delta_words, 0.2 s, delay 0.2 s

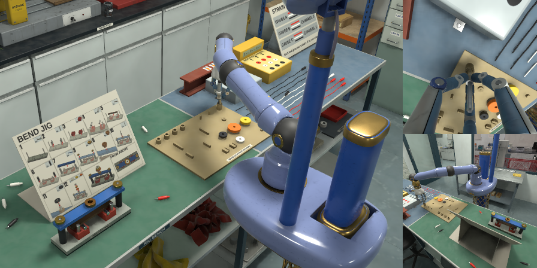R 142 1136 1901, 1 100 1, 73 0 -68, 9, tips 0 -12 146, 10 6 146, -12 7 146. Base. Camera 1218, 3 58 82, 100 -5 0

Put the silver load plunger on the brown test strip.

R left 8 up 43 near 13 ccw 1 close 9t500508495i489493493m511494493
